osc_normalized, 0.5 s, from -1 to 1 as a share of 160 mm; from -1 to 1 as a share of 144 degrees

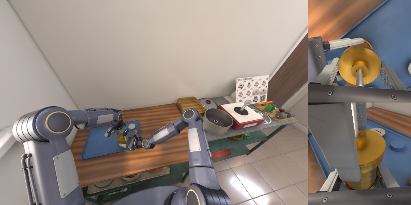R 504 114 45, 49 76 -41, 84 -54 0, 60. L 505 115 101, 0 0 -100, 68 73 0, 75. Base. Camera 57 -18 754, 75 -16 -64, -21 -98 0

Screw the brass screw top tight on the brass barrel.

[0.000, 0.000, 0.000, 0.000, 0.000, 0.000, 0.16, 0.005, -0.002, -0.002, 0.001, 0.000, -0.414, -0.13, 0.000, 0.000, 0.000]
